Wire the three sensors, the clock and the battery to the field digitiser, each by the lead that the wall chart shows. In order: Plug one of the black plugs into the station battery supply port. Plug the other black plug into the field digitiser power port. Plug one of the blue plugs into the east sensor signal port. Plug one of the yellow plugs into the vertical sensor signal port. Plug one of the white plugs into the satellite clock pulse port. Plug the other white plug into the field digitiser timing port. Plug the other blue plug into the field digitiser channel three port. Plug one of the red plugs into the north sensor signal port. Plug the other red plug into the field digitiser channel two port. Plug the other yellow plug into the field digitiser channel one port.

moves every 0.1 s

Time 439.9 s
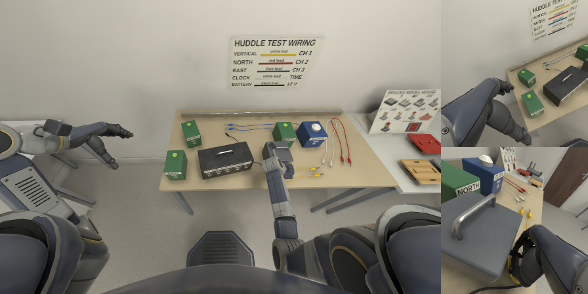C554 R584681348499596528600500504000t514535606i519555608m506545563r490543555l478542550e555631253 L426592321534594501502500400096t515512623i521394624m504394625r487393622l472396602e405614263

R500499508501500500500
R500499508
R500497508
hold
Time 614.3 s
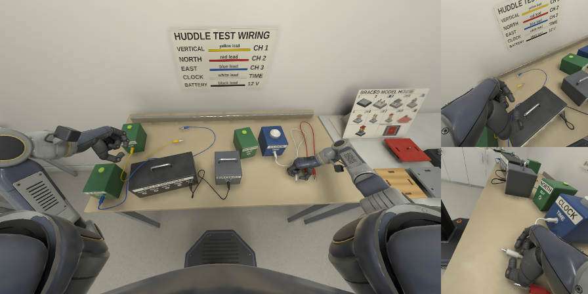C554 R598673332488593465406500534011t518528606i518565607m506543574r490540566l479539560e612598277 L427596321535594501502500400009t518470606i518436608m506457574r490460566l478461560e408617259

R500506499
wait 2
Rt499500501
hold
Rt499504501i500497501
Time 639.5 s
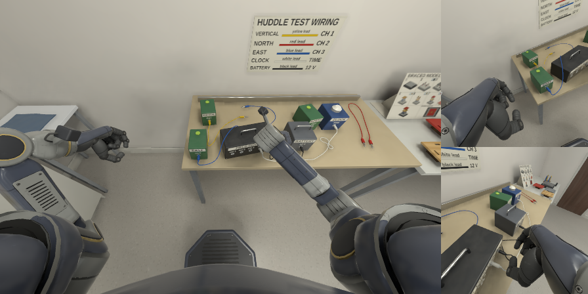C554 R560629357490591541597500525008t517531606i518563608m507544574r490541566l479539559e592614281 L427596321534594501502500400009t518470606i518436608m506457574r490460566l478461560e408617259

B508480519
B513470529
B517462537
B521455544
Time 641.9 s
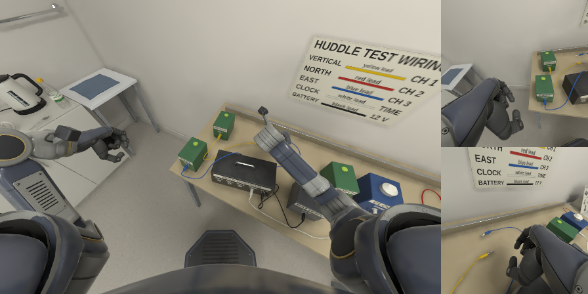C554 R560629357489591541597500525008t517531606i518563608m507544574r490541566l479539559e592614281 L427596321534594501502500400009t518470606i518436608m506457574r490460566l478461560e408617259

hold
Rt500498500i499502500
R504503504500497500500t500496500i499503500
R508507510500493500500
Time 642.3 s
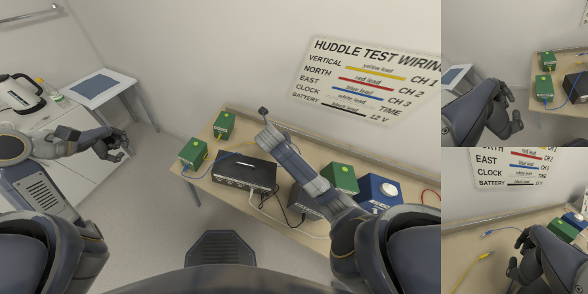C554 R561629357489591541596500527010t517529606i517565608m507544574r490541566l479539559e593614280 L427596321534594501502500400009t518470606i518436608m506457574r490460566l478461560e408617259

R513513517500488500500
R518519524500483500500
R523524531500478500500e520493483
R527528536501475501500e522488488
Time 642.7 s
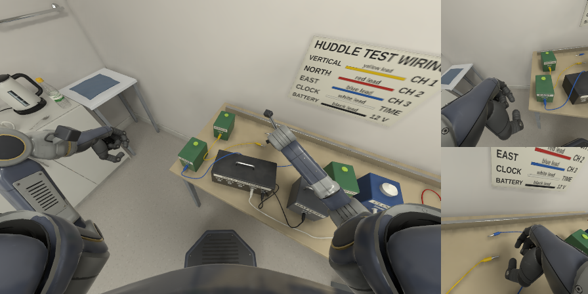C554 R567638368479591536586500550013t517527606i517566608m507544574r490541566l479539559e599613274 L427596321534594501502500400009t518470606i518436608m506457574r490460566l478461560e408617259

R529530538501473501500e521484495
R529530539500472500500e519480506
R527526536501475500500e516477515
R523522532501478501500
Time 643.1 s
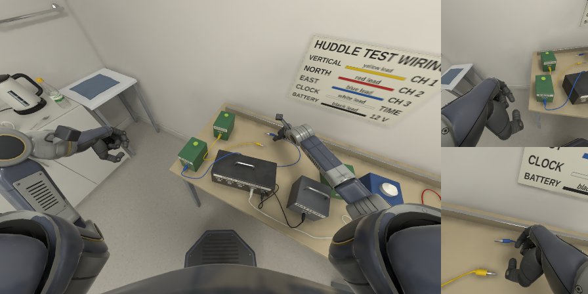C554 R579651385466591524560501580013t517527606i517566608m507544574r490541566l479539559e607604276 L427596321534594501502500400009t518470606i518436608m506457574r490460566l478461560e408617259

R520520528501480501500
R519517525501483500500
R517514522501486500500
R514511519502488500500
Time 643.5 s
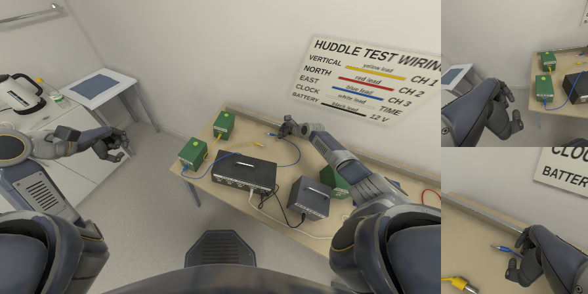C554 R587660396460591514536501593013t517527606i517566608m507544574r490541566l479539559e607596288 L427596321534594501502500400009t518470606i518436608m506457574r490460566l478461560e408617259

R510509515502491500500
R506506509501494500500
R502502503
R500500500500499499500
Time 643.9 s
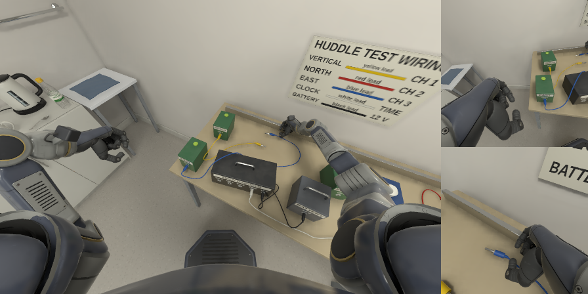C554 R590663400459590511527500596013t517527606i517566608m507544574r490541566l479539559e601596294 L427596320534594501502500400009t518470606i518436608m506457574r490460566l478461560e408617259

hold
hold
R493505501
R487512503
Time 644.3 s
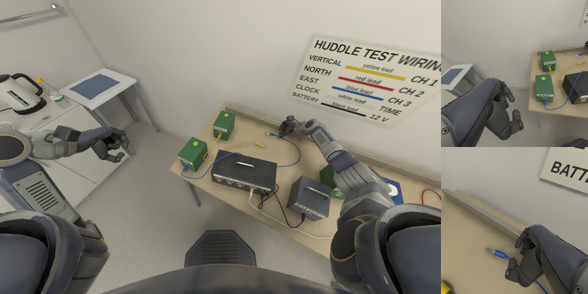C554 R590663401459591511526500596013t517527606i517566608m507544574r490541566l479539559e600597295 L427596321534594501502500400009t518470606i518436608m506457574r490460566l478461560e408617259

R483516504
R484516505501500500500
R490515503
R496512500
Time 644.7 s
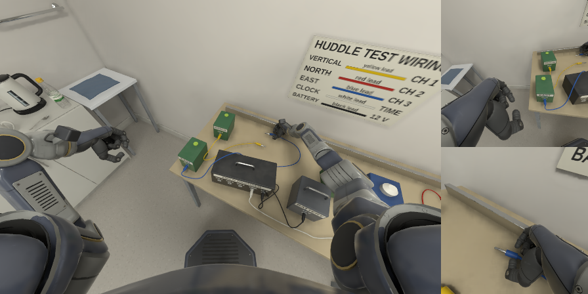C554 R583671403459591511526500597013t517527606i517566608m507544574r490541566l479539559e593599299 L427596321534594501502500400009t518470606i518436608m506457574r490460566l478461560e408617259

R499509498
R500507498
hold
Rt500500501
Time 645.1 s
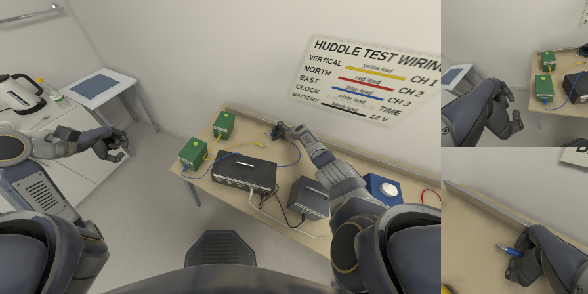C554 R583674404459591512526499597013t517527606i517566607m507544574r490541566l479539559e590600300 L427596321534594501502500400009t518470606i518436608m506457574r490460566l478461560e408617259

hold
hold
Rt500502501i500498500
R500500499t500505500i501495500
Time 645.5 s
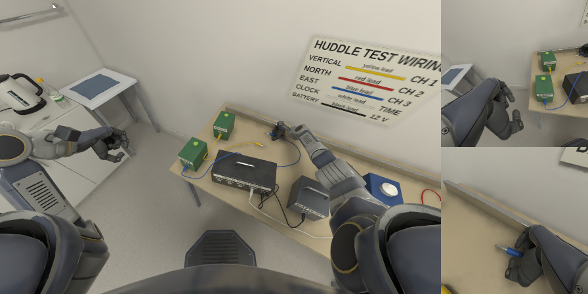C554 R583674404459591511526499597013t518527606i517566608m507544574r490541566l479539559e591600300 L427596321534594501502500400009t518470606i518436608m506457574r490460566l478461560e408617259

hold
Ri501495500
R500500498i500495500
Rt499501501
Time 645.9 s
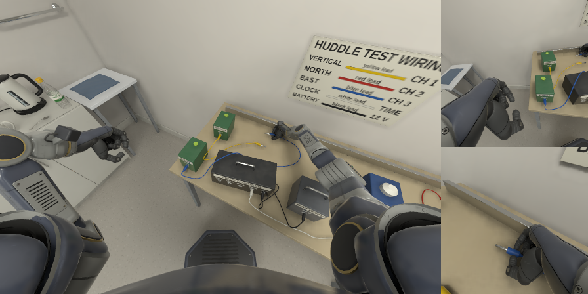C554 R583674404459591511526500597005t518532606i518561608m507544574r490541566l479539559e590600300 L427596321534594501502500400009t518470606i518436608m506457574r490460566l478461560e408617259

Rt500502501
Rt500500499i500499499
Rt500503497i501495497m500500498r500500498l500501498
Rt500507496i501492495m500500497r500500497l501500497
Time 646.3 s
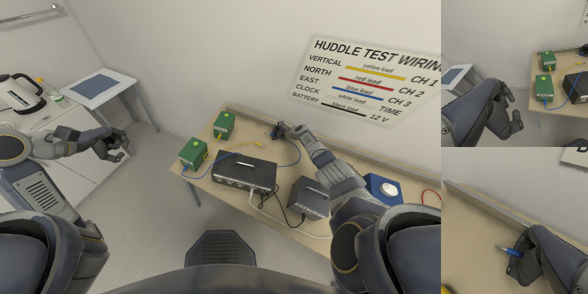C554 R583674403459591511526499597004t518533606i518559608m507544574r490541566l479539559e591600300 L427596321534594501502500400009t518470606i518436608m506457574r490460566l478461560e408617259

Rm500500497l501500497
Rt500505499i501494498m500500497r500500497l501501497
R500496498t500502500i501497500m500500497r500500497l501500497
R500493498m500500497l500500498
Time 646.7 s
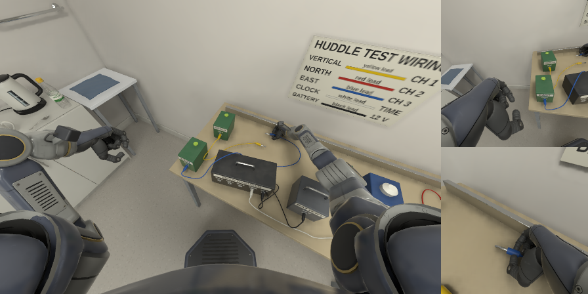C554 R583674403459591511526500597002t518534606i518558607m507544570r491541561l479540555e591600299 L427596321534594501502500400009t518470606i518436608m506457574r490460566l478461560e408617259

R499491499i501496498m500500497r499500497l500500498
R499490499m500500497
R500486499e510492499
R500483499500499500500m500500497r500501498l500501499
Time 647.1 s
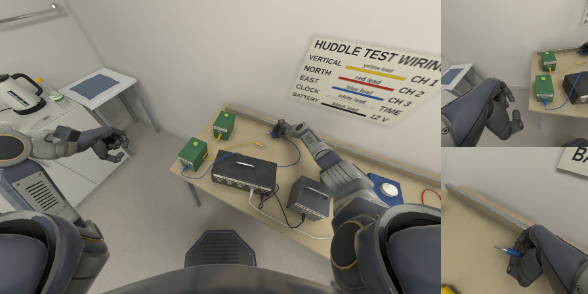C554 R583670403459591511526500597002t518534606i519558608m507544566r490540559l479540553e595598298 L427596320534594501502500400009t518470606i518436608m506457574r490460566l478461560e408617259

R500483499
R499487498
R500492498
Rm500501500r500502499l500501499
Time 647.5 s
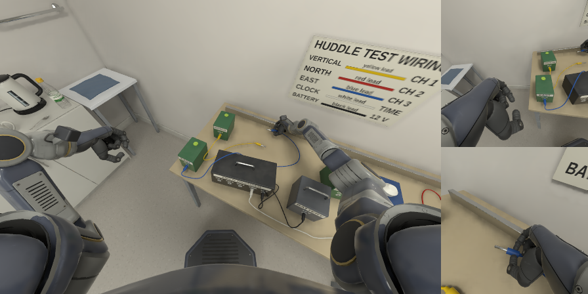C554 R583665403459591511525500597002t518534606i519558608m507544564r490541557l479541552e598596297 L427596321534594501502500400009t518470606i518436608m506457574r490460566l478461560e408617259

hold
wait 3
R499498499
hold
hold
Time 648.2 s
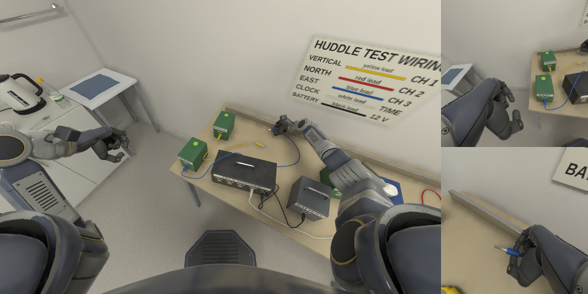C554 R582664403459591511525500597003t518534606i519558608m507545564r490543556l478541551e598596297 L427596321534594501502500400009t518470606i518436608m506457574r490460566l478461560e408617259

hold
R503493494t501505498i501494497
R507486489t501506497i501492496
R513478483t501507497m500500499
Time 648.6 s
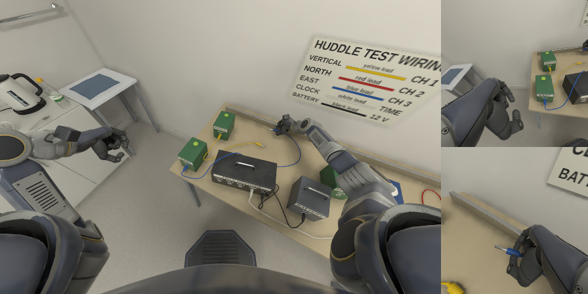C554 R584661401459591511525499597002t518534606i519558608m507545564r490543556l478541551e602596294 L427596320534594501502500400009t518470606i518436608m506457574r490460566l478461560e408617259

R516473477t501508496i501491496
R519468473t501510495i502490495
R521465471t501512494i502488494e526488471
R519467473t502514493i503487492
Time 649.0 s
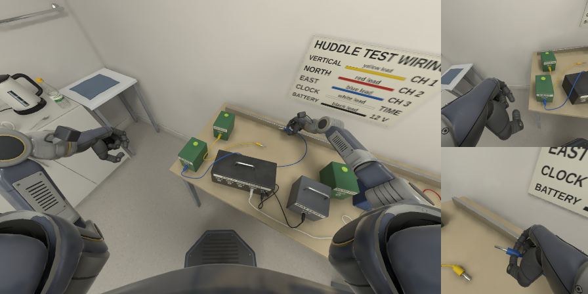C554 R593648390460591512526499597002t518534606i518557608m507545563r490543556l478541551e613592281 L427596321534594501502500400009t518470606i518436608m506457574r490460566l478461560e408617259

R516473477t502515492i503485491r500500499
R511480484t502517491i504484490
R507487490t502518490i504483489
R503493495t501516491i503485491
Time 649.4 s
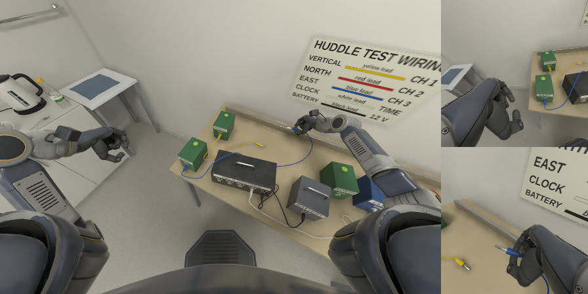C554 R598639383459591511526499597001t518534606i518557608m507545563r490543556l478541551e618590274 L427596321534594501502500400009t518470606i518436608m506457574r490460566l478461560e408617259

Rt501512494i502489494m500500499l500501499
Rt501508496i502492496
hold
hold
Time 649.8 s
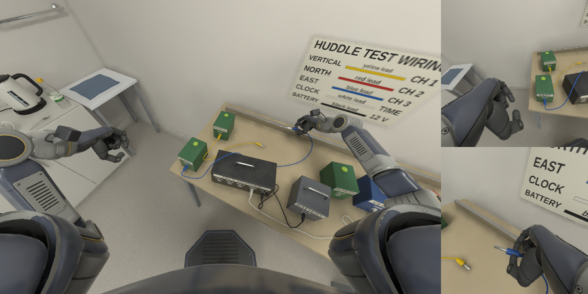C554 R598639383459591511525500597002t518534606i520557608m507545562r490543556l478542550e619589273 L427596321534594501502500400009t518470606i518436608m506457574r490460566l478461560e408617259

B498504496
B493512489
B488522482
B484530476
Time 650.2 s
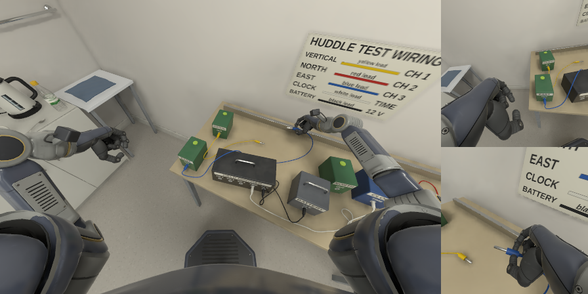C554 R597639382459590511525500597002t518534606i520557608m507545562r490543556l478542550e618589274 L426596320534594501502500400009t518470606i518436608m506457574r490460566l478461560e408617258

B481537469
B478544463
B475549459
B473553455
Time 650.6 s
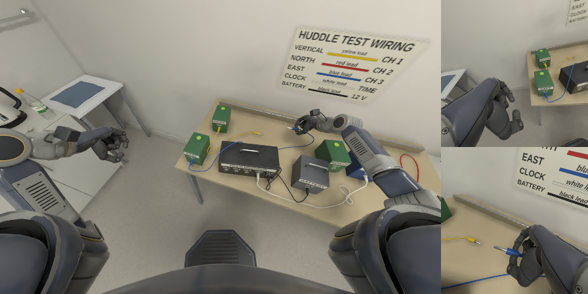C554 R598639383459591511525500597002t518534606i520557608m507545562r490543556l478542550e620589277 L427596321534594501502500400009t518470606i518436608m506457574r490460566l478461560e410617259

B471557452
B470559451
B471559451
B471558452
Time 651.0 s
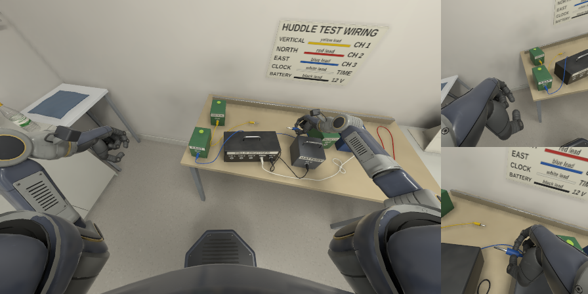C554 R598638383459591511525499597002t518534606i520557608m507545562r490543556l478542550e621589278 L427596321534594501502500400009t518470606i518436608m506457574r490460566l478461560e411617260

B472556453
B474552456
B476547460
B479541465
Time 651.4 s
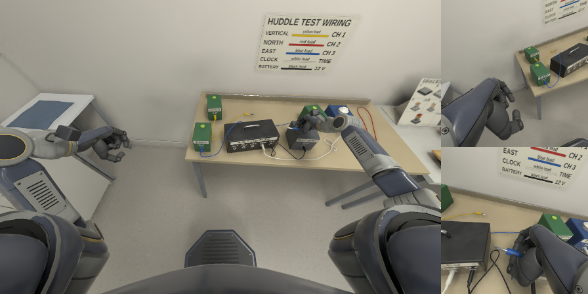C554 R598638383459591511525500597002t518534606i520557608m507545562r490543556l478542550e621589277 L427596321535594501502500400009t518470606i518436608m506457574r490460566l478461560e410617260

B482534471
B486527478
B490518485
B495509492
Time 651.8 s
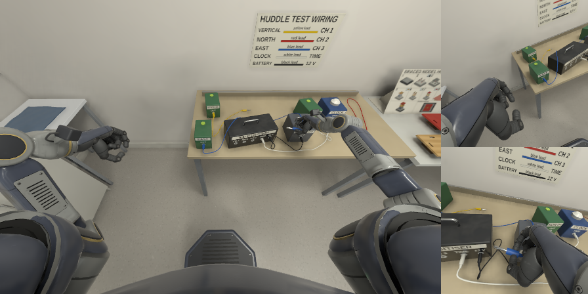C554 R599638383459591511525499597002t518534606i520557608m507545562r490543556l478542550e620589275 L427597321535594501502500400009t518470606i518436608m506457574r490460566l478461560e410617260

hold
hold
hold
hold
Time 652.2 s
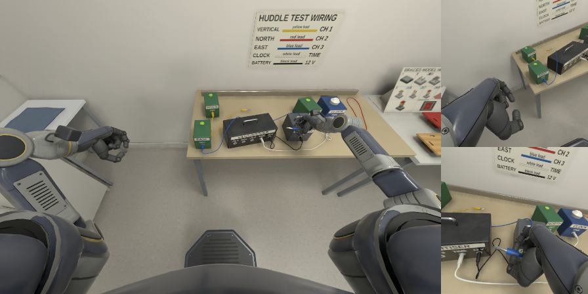C554 R598639383459591511525500597002t518534606i520557608m507545562r490543556l478542550e618589273 L427596321534594500502500400009t518470606i518436608m506457574r490460566l478461560e407617259

hold
hold
hold
hold
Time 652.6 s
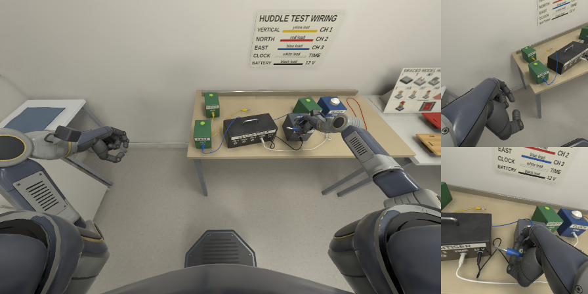C554 R598639383459591511525500597002t518534606i520557608m507545562r490543556l478542550e619589273 L427596321534594501502500400009t518470606i518436608m506457574r490460566l478461560e408617259

hold
hold
hold
hold
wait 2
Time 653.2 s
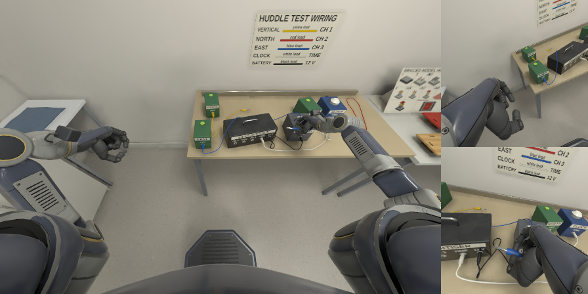C554 R598639383459591511525500597002t518534606i520557608m507545562r490543556l478542550e619589273 L427596321534594501502500400009t518470606i518436608m506457574r490460566l478461560e408617259

R497502491500504500500
R494504482500509500500t502508496
R490507474500515500500
R485510468499519500500
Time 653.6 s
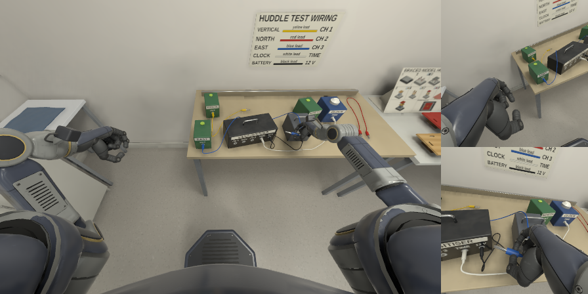C554 R595641374462591518541500591002t519534606i520557608m507545562r490543556l478542550e620592265 L427596321534594501502500400009t518470606i518436608m506457574r490460566l478461560e408617259

R477512468500522500500t502509496i501491494m500500501
R471514472500525500500t502512494i501488492
R463517480500527500500t502514493i502487491
R456519488499528500500t502516492i501485490e456543509
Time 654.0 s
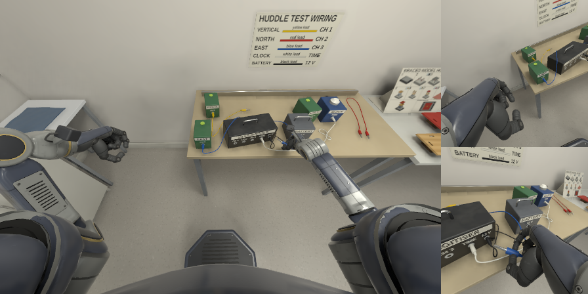C554 R581648365471590531573500569002t519534606i519557608m507545563r490543556l478542550e609609257 L427596321534594501502500400009t518470606i518436608m506457574r490460566l478461560e408617260

R451521493499528500500t502517491i501484489e454535522
R449521496500528499500t502518490e454527530
R453520496499525499500e459517533
R460518496499521500500e467508533
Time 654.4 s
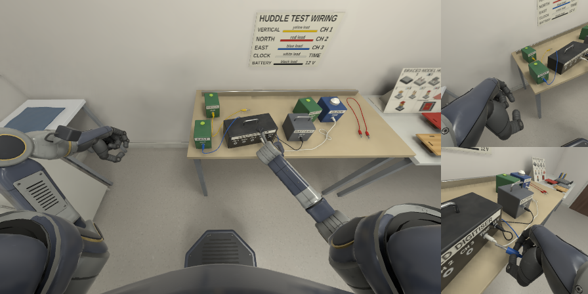C554 R563656363484591539592500539001t520535606i519557608m507545563r490543556l478542550e590621267 L427596321534594501502500400009t518470606i518436608m506457574r490460566l478461560e408617259

R471513497500516500500
R481508497500510500500
R490504498500505500500t501516491
Rt501512494i503488493m500500499
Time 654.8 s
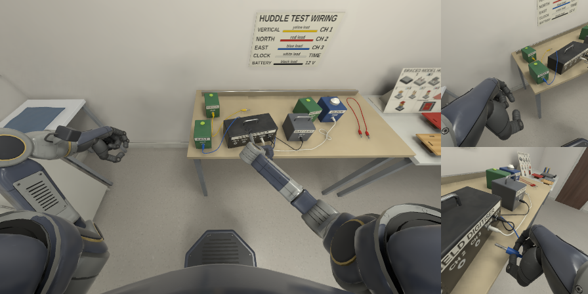C554 R554660363491591541598500522001t520535606i519557608m507545563r490543556l478542550e582622275 L427596321534594501502500400009t518470606i518436608m506457574r490460566l478461560e408617259

Rt500507497i501492496r499501499
hold
hold
Rr500500501
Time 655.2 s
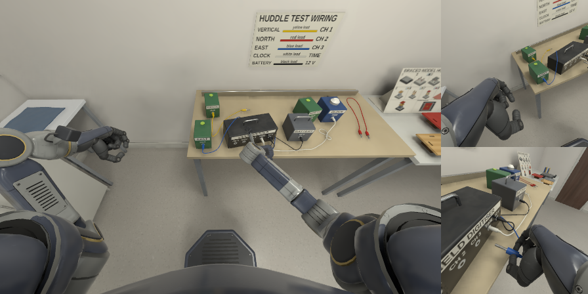C554 R554660363491591541598500522002t519534606i518557608m507545562r489544555l478542550e582622276 L427596321534594501502500400009t518470606i518436608m506457574r490460566l478461560e408617259

hold
R501500500
hold
hold
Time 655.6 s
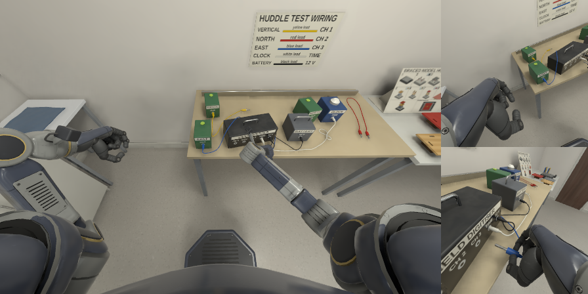C554 R554660363491591541598500522002t519534606i518557608m507545562r490544556l478542550e582622276 L427596321534594501502500400009t518470606i518436608m506457574r490460566l478461560e408617259

R499503505498500500500
R497506511497500500500
R496509515496500499500
R496509516496500499500
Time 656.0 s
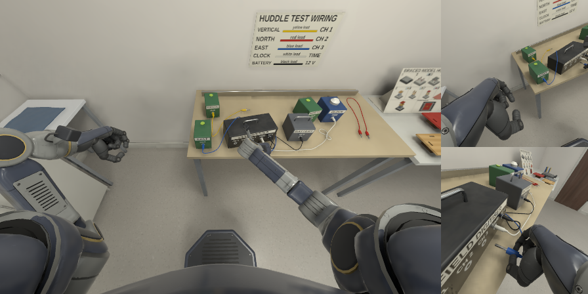C554 R553664368492593537598500522002t519534606i518557608m507545562r490544556l478542550e580619282 L427596321534594501502500400009t518470606i518436608m506457574r490460566l478461560e408617259

R496505513
R497502509499500500500t500508496i502492495
R499500504
hold
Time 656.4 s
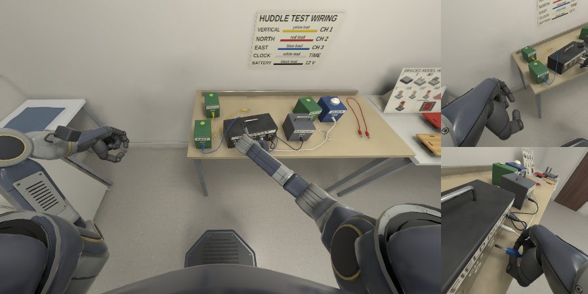C554 R551665372492593535598500522002t519534606i519557608m507545562r490544556l478542550e578617287 L427596321534594501502500400009t518470606i518436608m506457574r490460566l478461560e408617259

hold
R501499500500501500500
R500499501499502500500
R500499502
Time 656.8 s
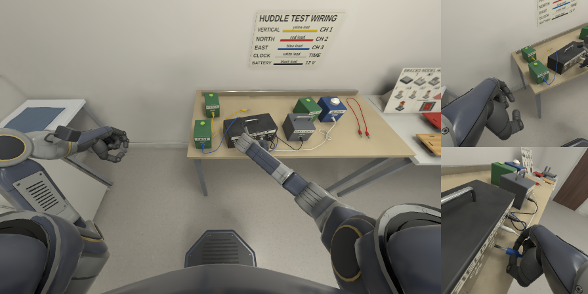C554 R551665372493594534598500520002t519534606i519557608m507545562r490544556l478542550e578617288 L427596321534594501502500400009t518470606i518436608m506457574r490460566l478461560e408617259

R500500502
R500499502
R500499503
R499499503
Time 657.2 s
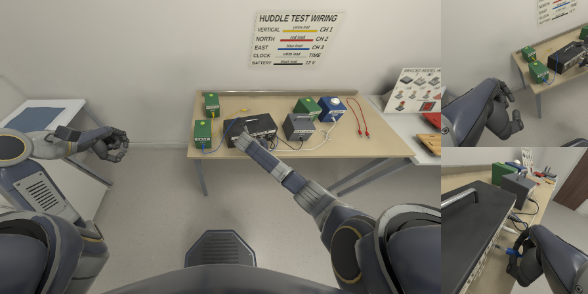C554 R551665374493594534598500520002t519534606i519557608m507545562r490544556l478542550e577616290 L427596321534594501502500400009t518470606i518436608m506457574r490460566l478461560e408617259

R499499503
R500500502
hold
hold
hold
